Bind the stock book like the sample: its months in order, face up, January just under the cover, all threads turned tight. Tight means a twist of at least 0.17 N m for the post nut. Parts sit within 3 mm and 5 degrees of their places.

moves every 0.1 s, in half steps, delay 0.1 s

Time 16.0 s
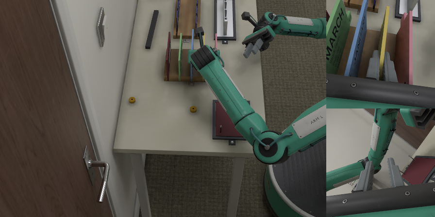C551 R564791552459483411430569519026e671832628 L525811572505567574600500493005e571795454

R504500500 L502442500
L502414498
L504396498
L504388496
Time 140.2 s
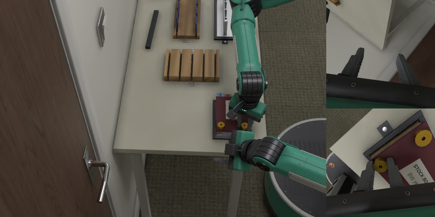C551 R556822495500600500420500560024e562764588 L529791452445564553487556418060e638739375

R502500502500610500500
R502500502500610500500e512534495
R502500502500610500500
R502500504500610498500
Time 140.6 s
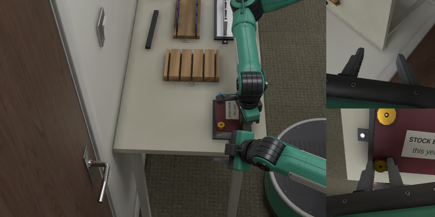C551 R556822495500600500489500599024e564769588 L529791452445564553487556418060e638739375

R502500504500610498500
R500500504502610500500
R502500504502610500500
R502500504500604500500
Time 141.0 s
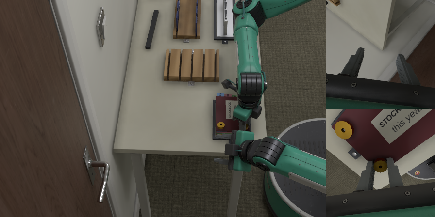C551 R556822495500600500565500576024e566775587 L529791452445564553487556418060e638739375

R502500502500566500500
hold
hold
hold
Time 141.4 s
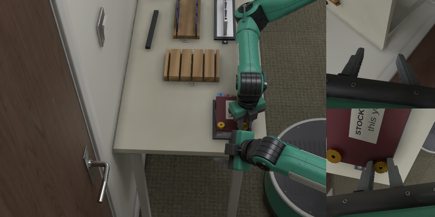C551 R555822495500600500593500537023e568779586 L529791452445564553487556418060e638739375

R502500502500530500500
R502500502500554500500
R502500502500542500500
hold
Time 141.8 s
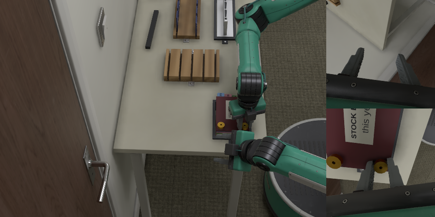C551 R555822495500600500599500514024e569782586 L529791452445564553487556418060e638739375

hold
hold
R502500502500502500514
hold
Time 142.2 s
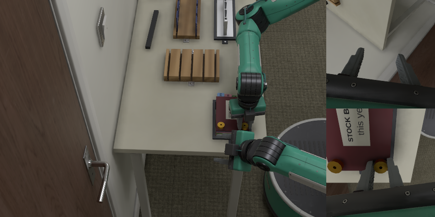C551 R555822495500600500599500511024e569782586 L529791452445564553487556418060e638739375

hold
R502498502500500500500
R502482502
R502456504500498500500
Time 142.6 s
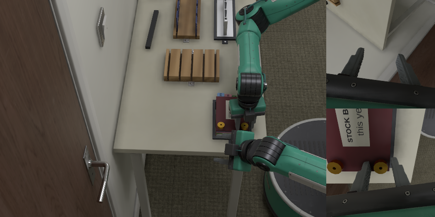C551 R556822495500600500599500511038e569782586 L529791452445564553487556418060e638739375

R503444512494494504522
R501452526485484513500
R500462538481478519500
R500468540479476521500
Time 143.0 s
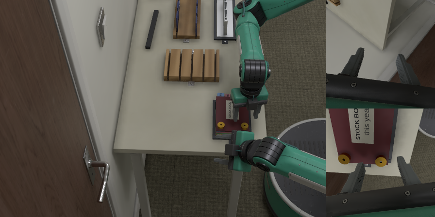C551 R556812499494600493598507519060e567779591 L529791452445564553487556418060e638739375

R502470538479476521500
R502472538479476519500
R502472540479478519500
R502472540479478519500
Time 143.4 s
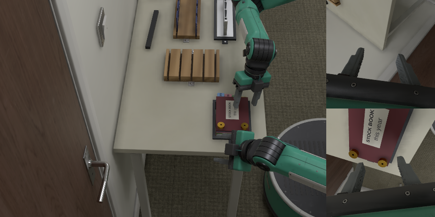C551 R556805508481594473590528534060e568779612 L529791452445564553487556418060e638739375

R502470540479476521500
R504470540479476521500
R504472536481478517500
R504478528485482513500
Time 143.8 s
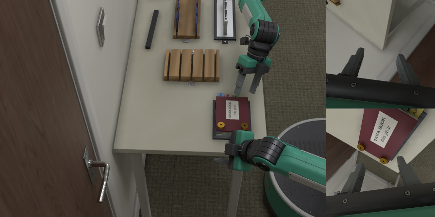C551 R556799516474586457578545543060e571780625 L529791452445564553487556418060e638739375

R503484518491488511500
R502492508
hold
R502500502
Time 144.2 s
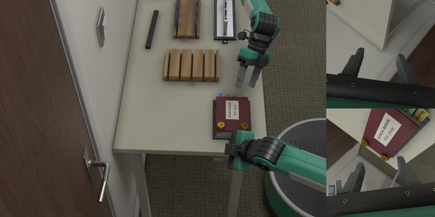C551 R557797519472582450572552545060e574780634 L529791452445564553487556418060e638739375

hold
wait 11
R502498504
hold
hold
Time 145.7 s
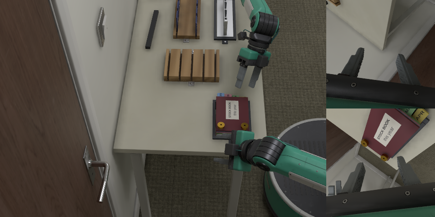C551 R557797519472582450573552545060e575781634 L529791452445564553487556418060e638739375

hold
hold
hold
hold
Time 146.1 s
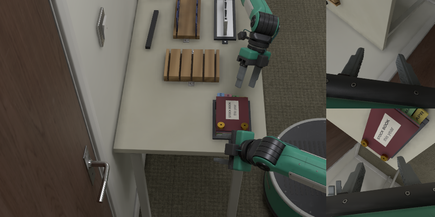C551 R557797519472582450573552545060e575781634 L529791452445564553487556418060e638739375

done
